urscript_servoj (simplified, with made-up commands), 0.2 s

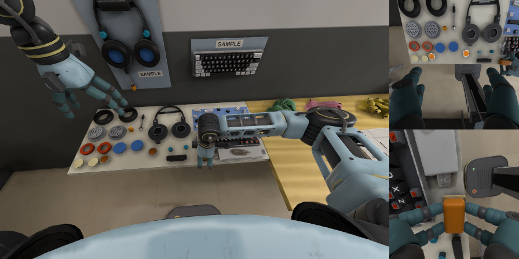R joints 71 34 -94 119 -111 85 93, 350 -65 19, 0 0 -100, -99 13 0, 26, tips 19 -21 108, 19 21 108, -19 21 108, -19 -21 108. L joints 122 61 -95 114 -66 104 -35, 396 240 302, 0 0 -100, 0 -100 0, 112, tips 19 66 131, 19 -66 131, -19 -66 131, -19 66 131. Torso joints 718. Camera 126 -5 557, 57 -5 -82, -8 -100 0
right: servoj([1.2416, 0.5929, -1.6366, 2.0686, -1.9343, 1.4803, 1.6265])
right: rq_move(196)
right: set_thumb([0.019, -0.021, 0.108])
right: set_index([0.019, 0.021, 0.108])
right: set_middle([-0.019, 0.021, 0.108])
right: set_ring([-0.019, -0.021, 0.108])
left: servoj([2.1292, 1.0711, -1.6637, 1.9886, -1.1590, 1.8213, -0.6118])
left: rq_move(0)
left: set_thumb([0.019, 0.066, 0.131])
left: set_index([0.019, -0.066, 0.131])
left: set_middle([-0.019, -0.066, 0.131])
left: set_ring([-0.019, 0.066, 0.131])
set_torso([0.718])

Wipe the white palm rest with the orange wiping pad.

right: servoj([1.2888, 0.6058, -1.5955, 2.1031, -1.8667, 1.5252, 1.6235])
right: rq_move(230)
right: set_thumb([0.019, -0.012, 0.102])
right: set_index([0.019, 0.006, 0.098])
right: set_middle([-0.019, 0.006, 0.098])
right: set_ring([-0.019, -0.006, 0.098])
